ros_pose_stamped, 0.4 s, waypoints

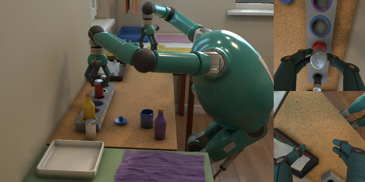R 412 -195 156, 0 0 -100, -75 66 0, 71, tips 0 -45 146, 12 43 147, -12 43 147. L 584 257 107, 0 0 -100, 100 7 0, 33, tips 0 26 145, 12 -25 146, -12 -25 146. Base. Camera 189 1698 663, 14 -92 -37, -99 -15 0
right_pose: {position: {x: 0.4124, y: -0.1952, z: 0.1561}, orientation: {x: 0.415, y: -0.910, z: 0.002, w: 0.001}}
right_gripper: {position: 0.0711}
right_thumb: {thumb_x: 0.0000, thumb_y: -0.0449, thumb_z: 0.1457}
right_index: {index_x: 0.0115, index_y: 0.0433, index_z: 0.1469}
right_middle: {middle_x: -0.0115, middle_y: 0.0435, middle_z: 0.1469}
left_pose: {position: {x: 0.5836, y: 0.2569, z: 0.1066}, orientation: {x: 0.682, y: 0.731, z: 0.001, w: 0.001}}
left_gripper: {position: 0.0332}
left_thumb: {thumb_x: 0.0000, thumb_y: 0.0256, thumb_z: 0.1449}
left_index: {index_x: 0.0115, index_y: -0.0249, index_z: 0.1464}
left_middle: {middle_x: -0.0115, middle_y: -0.0245, middle_z: 0.1463}
base: {forward: 0.0000, left: 0.0000, turn_left: 0.000}

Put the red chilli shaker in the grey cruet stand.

right_pose: {position: {x: 0.4122, y: -0.1952, z: 0.1564}, orientation: {x: 0.415, y: -0.910, z: 0.002, w: 0.001}}
right_gripper: {position: 0.0712}
right_thumb: {thumb_x: 0.0000, thumb_y: -0.0447, thumb_z: 0.1456}
right_index: {index_x: 0.0115, index_y: 0.0435, index_z: 0.1468}
right_middle: {middle_x: -0.0115, middle_y: 0.0437, middle_z: 0.1468}
left_pose: {position: {x: 0.5838, y: 0.2572, z: 0.0963}, orientation: {x: 0.680, y: 0.733, z: -0.001, w: 0.003}}
left_gripper: {position: 0.0183}
left_thumb: {thumb_x: 0.0000, thumb_y: 0.0076, thumb_z: 0.1382}
left_index: {index_x: 0.0115, index_y: -0.0091, index_z: 0.1415}
left_middle: {middle_x: -0.0115, middle_y: -0.0098, middle_z: 0.1423}
base: {forward: -0.0001, left: -0.0003, turn_left: 0.000}
